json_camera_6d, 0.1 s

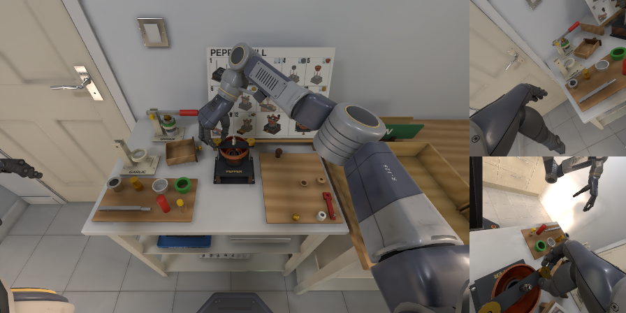R -56 -49 606, 1 66 76, -83 42 -35, 21, tips 15 25 125, 24 61 126, 7 61 126, -10 40 66, -22 39 60. L -477 87 429, 0 66 75, 0 75 -66, 96, tips 15 12 123, 21 -106 124, 4 -106 125, -13 -107 122, -28 -104 102. Base. Head 0 49. Camera 577, 0 -66 -75
{"right": {"position": [-0.056, -0.049, 0.606], "rotation": [0.551, 0.626, -0.551, -0.834, 0.422, -0.355], "gripper": 0.021, "thumb": [0.015, 0.025, 0.125], "index": [0.024, 0.061, 0.126], "middle": [0.007, 0.061, 0.126], "ring": [-0.010, 0.040, 0.066], "little": [-0.022, 0.039, 0.060]}, "left": {"position": [-0.477, 0.087, 0.429], "rotation": [1.000, 0.000, -0.002, -0.001, 0.751, -0.660], "gripper": 0.096, "thumb": [0.015, 0.012, 0.123], "index": [0.021, -0.106, 0.124], "middle": [0.004, -0.106, 0.125], "ring": [-0.013, -0.107, 0.122], "little": [-0.028, -0.104, 0.102]}, "base": [0.000, 0.000, 0.000], "head": [0.002, 0.850]}

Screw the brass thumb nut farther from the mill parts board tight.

{"right": {"position": [-0.056, -0.050, 0.606], "rotation": [0.325, 0.714, -0.620, -0.946, 0.255, -0.202], "gripper": 0.005, "thumb": [0.016, 0.035, 0.123], "index": [0.023, 0.056, 0.124], "middle": [0.007, 0.058, 0.124], "ring": [-0.010, 0.040, 0.065], "little": [-0.021, 0.039, 0.059]}, "left": {"position": [-0.477, 0.086, 0.429], "rotation": [1.000, 0.001, -0.001, -0.001, 0.752, -0.660], "gripper": 0.096, "thumb": [0.015, 0.012, 0.123], "index": [0.021, -0.106, 0.124], "middle": [0.004, -0.106, 0.125], "ring": [-0.013, -0.107, 0.122], "little": [-0.028, -0.104, 0.102]}, "base": [0.000, 0.000, 0.000], "head": [0.005, 0.849]}
